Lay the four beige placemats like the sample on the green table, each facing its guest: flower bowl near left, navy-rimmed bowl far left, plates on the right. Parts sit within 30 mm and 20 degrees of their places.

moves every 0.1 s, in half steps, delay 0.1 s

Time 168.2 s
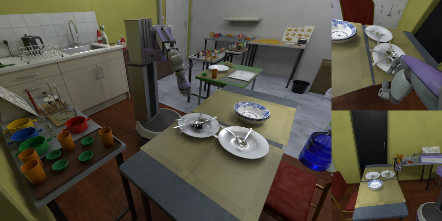C533 R533623488525595519513516402006t517530604i518565605m506537587r491531578l481532570e509566531

R446542402488528503500
R446542402490528502500
R450538409490526502500
R454534420491524504500
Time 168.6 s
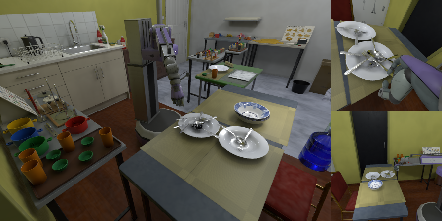C533 R521632466526596507493509401006t517530604i518565605m506537587r491531578l481532570e503576515

R465524438493520504500
R480516460495512503500
R491508478496506501500
R496504491498504500500
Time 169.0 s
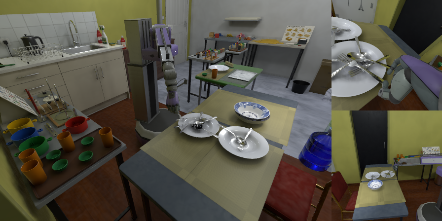C533 R515636457525597502484506401006t517530604i518565605m506537587r491531578l481532570e501580509

hold
hold
hold
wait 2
R502498501
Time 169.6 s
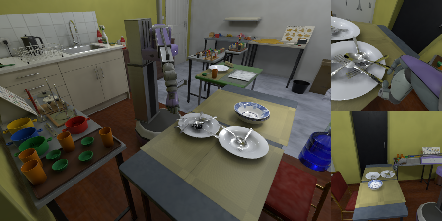C533 R515637456525597501482505402006t517530604i518565605m506537587r491531578l481532570e501581508

R503498503
hold
R500498502
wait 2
R502502500
R508510498
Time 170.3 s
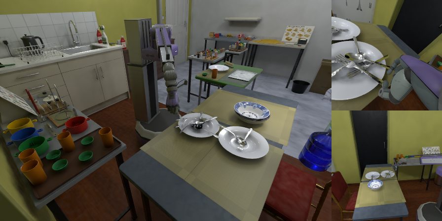C533 R515637456525597501482505402006t517530604i518565605m506537587r491531578l481532570e502581508

R516522496
R523534494500498500500
R523540494
R518538496
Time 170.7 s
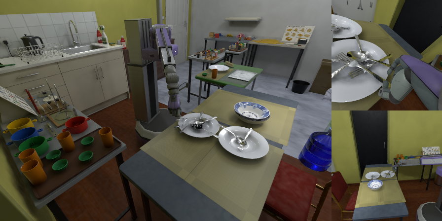C533 R519643455525597501483506402006t517530604i518565605m506537587r491531578l481532570e505586506

R508530498
R502518500
R500510502
hold
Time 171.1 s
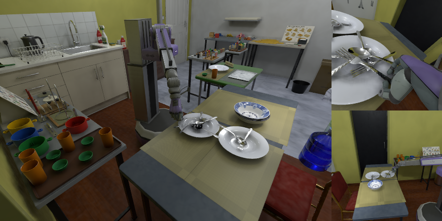C533 R520647455525597501483506402006t517530604i518565605m506537587r491531578l481532570e505590506

hold
Rt500502500i500498500
Rt500505500i500495499
hold
Ri501495499
Rt500502500i501496499
